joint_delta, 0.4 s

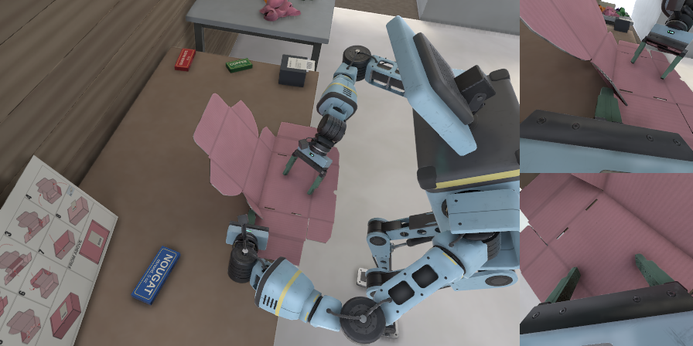R joints 121 31 -100 117 -119 51 39, 498 0 798, 33 48 -81, 83 -56 0, 100. L joints 95 45 -68 71 -38 63 -89, 619 184 822, 8 -94 -33, -100 -7 -5, 0. Torso joints 301. Base. Camera 525 801 1762, 8 -64 -77, -98 -20 6

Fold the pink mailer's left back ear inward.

R490494494485506491492500 L488512490629469402568501 B500500500
